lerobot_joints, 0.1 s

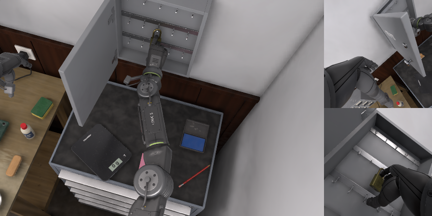R joints 99 5 -113 32 11 -19 109, 854 -80 426, 79 15 -59, 60 -3 80, 39, tips 13 7 105, 12 80 105, 5 37 62, -8 35 53, -18 34 48. L joints 159 36 -131 84 118 -73 35, 526 220 575, 0 0 -100, -100 0 0, 81, tips 13 10 103, 18 -89 104, 3 -89 105, -11 -90 102, -24 -88 86. Torso joints 924. Camera 170 -210 1351, 45 4 -89, 26 -96 9
{"right_j1.pos": 99.0, "right_j2.pos": 5.3, "right_j3.pos": -112.7, "right_j4.pos": 32.0, "right_j5.pos": 10.9, "right_j6.pos": -18.7, "right_j7.pos": 109.2, "right_grip.pos": 49, "right_thumb_x.pos": 12.9, "right_thumb_y.pos": 6.6, "right_thumb_z.pos": 104.8, "right_index_x.pos": 12.5, "right_index_y.pos": 80.3, "right_index_z.pos": 104.6, "right_middle_x.pos": 5.2, "right_middle_y.pos": 36.6, "right_middle_z.pos": 62.1, "right_ring_x.pos": -8.4, "right_ring_y.pos": 34.9, "right_ring_z.pos": 52.6, "right_little_x.pos": -18.3, "right_little_y.pos": 33.7, "right_little_z.pos": 48.2, "left_j1.pos": 158.6, "left_j2.pos": 35.8, "left_j3.pos": -131.3, "left_j4.pos": 84.1, "left_j5.pos": 118.4, "left_j6.pos": -73.2, "left_j7.pos": 34.8, "left_grip.pos": 100, "left_thumb_x.pos": 12.6, "left_thumb_y.pos": 10.3, "left_thumb_z.pos": 103.3, "left_index_x.pos": 17.7, "left_index_y.pos": -89.0, "left_index_z.pos": 104.3, "left_middle_x.pos": 3.4, "left_middle_y.pos": -89.5, "left_middle_z.pos": 105.3, "left_ring_x.pos": -10.5, "left_ring_y.pos": -90.1, "left_ring_z.pos": 102.1, "left_little_x.pos": -23.7, "left_little_y.pos": -87.9, "left_little_z.pos": 85.8, "t1.pos": 923.8}

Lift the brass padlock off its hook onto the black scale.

{"right_j1.pos": 99.1, "right_j2.pos": 5.4, "right_j3.pos": -112.8, "right_j4.pos": 32.3, "right_j5.pos": 11.3, "right_j6.pos": -18.8, "right_j7.pos": 109.0, "right_grip.pos": 30, "right_thumb_x.pos": 12.7, "right_thumb_y.pos": 6.4, "right_thumb_z.pos": 104.8, "right_index_x.pos": 12.5, "right_index_y.pos": 66.8, "right_index_z.pos": 105.1, "right_middle_x.pos": 5.2, "right_middle_y.pos": 36.6, "right_middle_z.pos": 61.9, "right_ring_x.pos": -8.4, "right_ring_y.pos": 34.9, "right_ring_z.pos": 54.2, "right_little_x.pos": -18.1, "right_little_y.pos": 33.7, "right_little_z.pos": 48.4, "left_j1.pos": 158.6, "left_j2.pos": 35.8, "left_j3.pos": -131.3, "left_j4.pos": 84.1, "left_j5.pos": 118.4, "left_j6.pos": -73.2, "left_j7.pos": 34.8, "left_grip.pos": 100, "left_thumb_x.pos": 12.6, "left_thumb_y.pos": 10.3, "left_thumb_z.pos": 103.3, "left_index_x.pos": 17.7, "left_index_y.pos": -89.0, "left_index_z.pos": 104.3, "left_middle_x.pos": 3.4, "left_middle_y.pos": -89.5, "left_middle_z.pos": 105.3, "left_ring_x.pos": -10.5, "left_ring_y.pos": -90.1, "left_ring_z.pos": 102.1, "left_little_x.pos": -23.6, "left_little_y.pos": -87.9, "left_little_z.pos": 85.8, "t1.pos": 923.7}
